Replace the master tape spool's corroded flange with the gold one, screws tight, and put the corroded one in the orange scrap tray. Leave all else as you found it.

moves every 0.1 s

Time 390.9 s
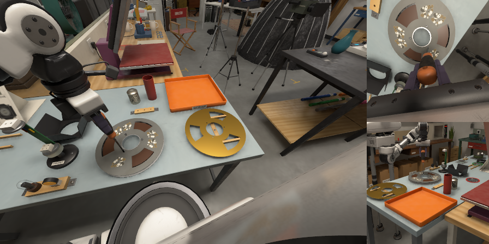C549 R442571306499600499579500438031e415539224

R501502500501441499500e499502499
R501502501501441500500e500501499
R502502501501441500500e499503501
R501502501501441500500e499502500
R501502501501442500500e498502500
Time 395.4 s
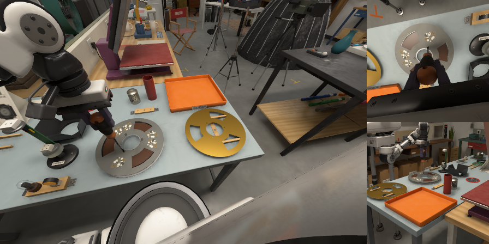C549 R443571307500600500403500475031e414541226

R500503500500443500500e505493494
R499502499500442500500e500500498
R499502499500441499500e500501498
R500502499500441499500e500501498
R500502499500441499500e499503499
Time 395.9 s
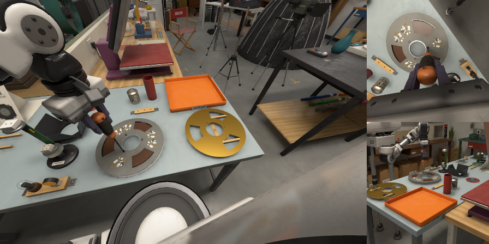C549 R442571306500600500478500402031e415539225

R501502499500442499500e499502499
R501502499501441499500e500501498
R501502499501441499500e499503499
R501502500501441499500e500502499
R501502500501441499500e499503500
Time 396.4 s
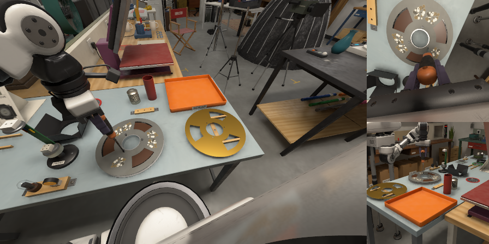C549 R442571306499600500565500424031e415539224

R501502500501441499500e499503499
R501502500501441499500e498504500
R501502501501441500500e499502500
R502502501501441500500e500500500
R501502501501441500500e499502500
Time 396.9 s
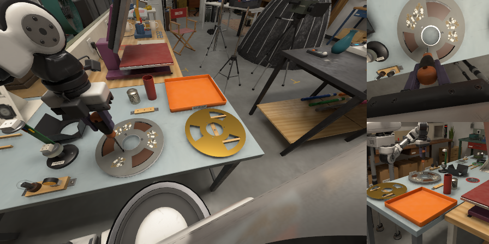C549 R443571305500600499596501526031e415539225

R501502501501442500500e498504501
R500502502501442500500e498504501
R501501502501441500500e499501500
R500501502501441500500e499501501
R500501502501441500500e500500500
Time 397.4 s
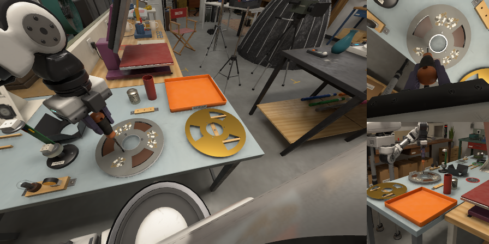C549 R444571306500600499527501596031e415539225

R500501502501441500500e499502501
R500501502501445500500e500500500
R500501501501465500500
R499501501500485500500
hold
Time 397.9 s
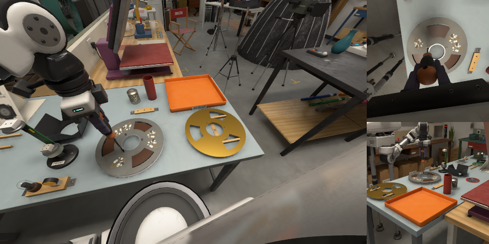C549 R443571306501600500456501590031e416538225

hold
R500496500501507501500
R500492499501517501500e494509507
R500493499500534501500e489516512
R500497499499548500500e493511508
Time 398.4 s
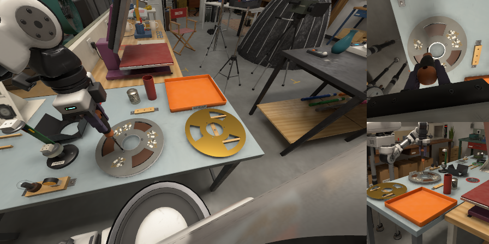C549 R443569306500600500478500598031e413541227

R500499500499556500500e499501501
R500499499500558500500e501499498
R499500499500558500500e500501498
R499501499500558500500e501500497
R499500499500558500500e500500498
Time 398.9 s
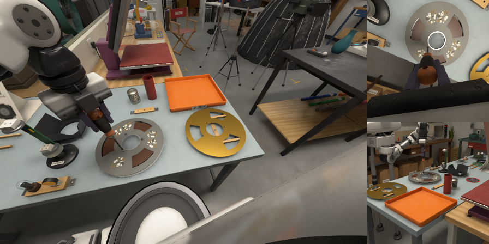C549 R443569306500600500571500570031e413542227

R499499499500558500500e500500498
R499500500500558500500e499502501
R499500500500558501500e500501500
R499500501500558501500e501498499
R499500500500558500500e501499499
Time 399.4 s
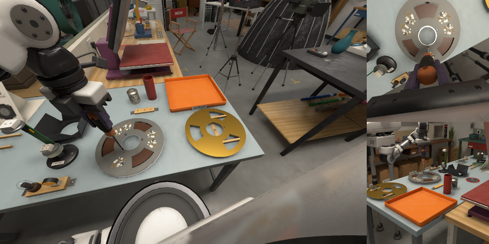C549 R443569306500600500599501486031e413542227

R499500501500558500500e500500500
R499500501500558500500e501499500
R499499501500558501500e500499501
R500499501499559500500e501497500
R500500501499559500500e499501502
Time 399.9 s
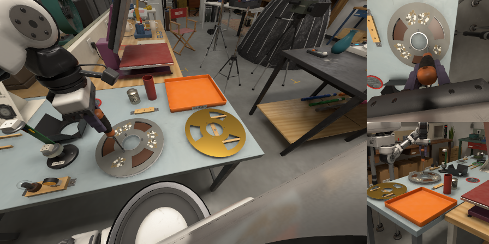C549 R442569306500600500529500404031e413542227

R500500501500558500500e500501501
R500500501500558500500e499501501
R501500501500558501500e499500501
R501501501500558501500e498502502
R501500501500558500500e500499500
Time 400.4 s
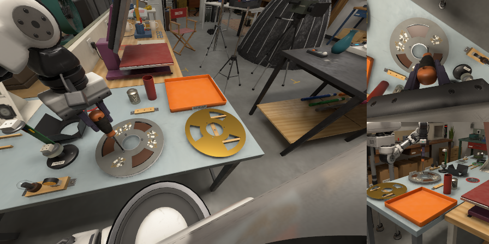C549 R443569307500600500441500419031e413543228

R501500500499558500500e499501502
R501501500500553501500e499502501
R500505500500529501500e500501498
R500508500500499500500e504494493
R500506500500470500500e509486489
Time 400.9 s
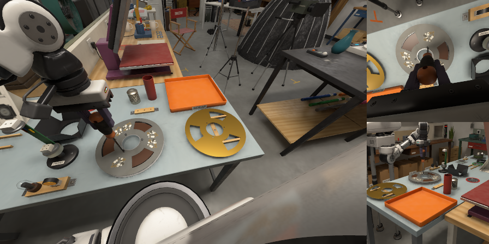C549 R443571307500600500402500479031e413542227

R499503500500452500500e507489492
R499503500500443499500e503497496
R499502499500441499500e501500498
R500502499500441499500e500502498
R500502499500442499500e499502499
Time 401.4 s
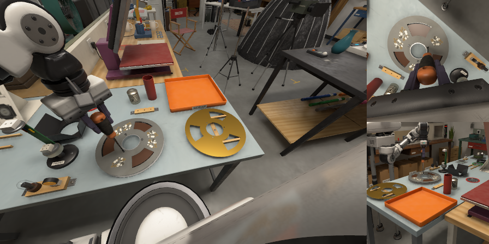C549 R442571307500600500459500409031e415539225

R500502499500442499500e500501498
R500502499501441499500e499503498
R501502499501441499500e499503499
R501502500501441499500e500501499
R501502500501441499500e499503500
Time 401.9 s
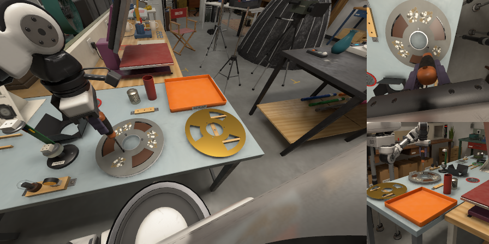C549 R442571306499600500548500412031e415539224

R501502500501441499500e499503499
R501502500501441499500e498504500
R501502500501441500500e499502499
R502502501501441500500e498503500
R501502501501441500500e499502500
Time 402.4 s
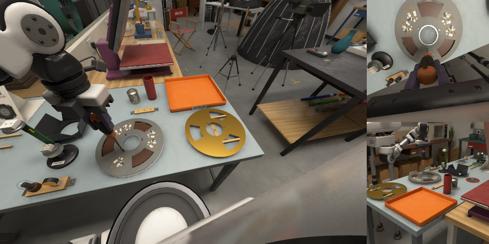C549 R443571305500600499600501506031e415539225

R501502501501441500500e498503500
R501502501501441500500e499502500
R501502502501442500500e499502501
R501501502501441500500e500501500
R500501502501441500500e500500500
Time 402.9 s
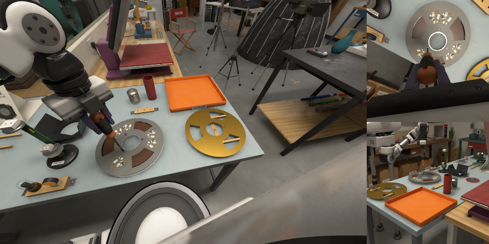C549 R443571306500600499546501589031e415539225

R500501502501441500500e499501501
R500501502501441500500e498503502
R500500502501445500500e497504502
R499500501501465500500e498504502
R499500501500486500500
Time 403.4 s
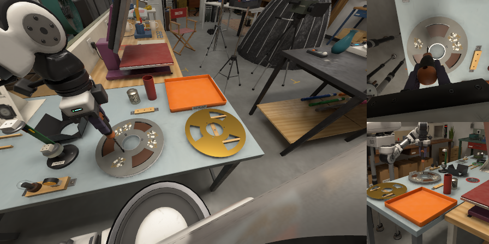C549 R444571306501600499458501591031e414540226

hold
R500500500
R500500500501500501500
hold
R500498500500504501500
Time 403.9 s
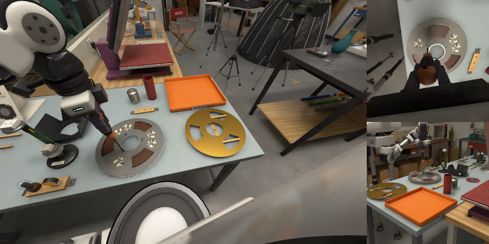C549 R444571306501600499456501590031e414540226

R500494500500510501500
R500492499500524501500e496505505
R500495499500541500500e495508505
R500498499500553500500e497505502
R499500499500557500500e499502499
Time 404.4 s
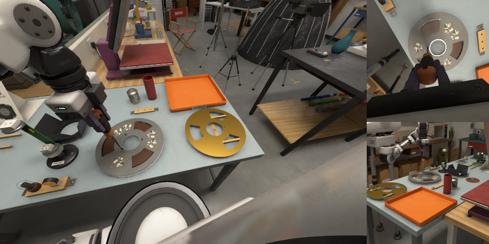C549 R444569306500600500507500600031e413542228

R499500499500558500500e500500499
R499500499500558500500e501500498
R499500499500558501500e503496497
R499500499500558501500e501499499
R499500500499558500500e501498499
